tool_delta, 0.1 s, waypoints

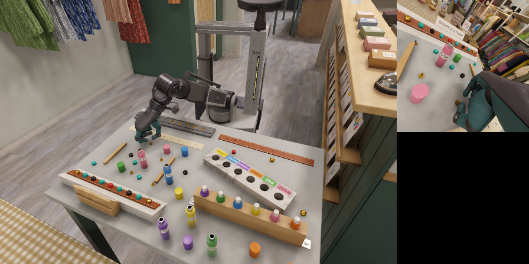R -217 566 671, 0 100 0, -87 0 -50, 2, tips 18 33 104, 19 63 104, 6 36 87, -9 31 78, -18 32 70. Base. Camera 581, -3 62 78, 100 5 0

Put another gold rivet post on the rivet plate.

R501500516t500500499i500500500m500500500r500500499l501501500 B500500500
